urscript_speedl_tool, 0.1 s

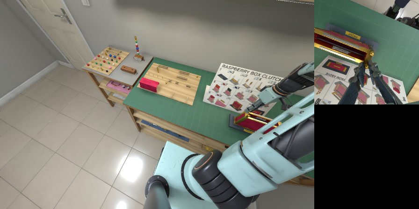R 565 560 304, 0 100 0, -97 0 -23, 13. Base. Camera 719, 0 85 52, 100 0 0

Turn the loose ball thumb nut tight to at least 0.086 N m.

speedl(in_tool([0.000, 0.000, 0.000, -0.01, -0.06, 2.18]), a=5)
rq_move(255)
set_base([0.000, 0.000, 0.00])
